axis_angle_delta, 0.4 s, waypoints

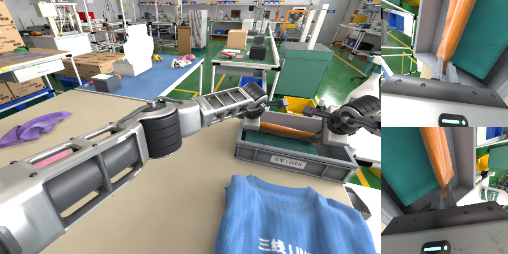R 719 -215 88, 63 1 -78, 78 0 63, 8. L 718 1 90, 63 -11 -77, -78 -10 -62, 10. Base. Head 20 34. Camera 123 30 448, 77 28 -57, 34 -94 0

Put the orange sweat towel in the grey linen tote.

right position: -2.6 -0.1 -1.8; rotation: 0.00 1.00 0.00 9.4; gripper: 0.6
left position: -2.7 -0.1 -1.8; rotation: -0.02 0.99 -0.12 9.5; gripper: 0.5
base: 0.0 0.0 0.0
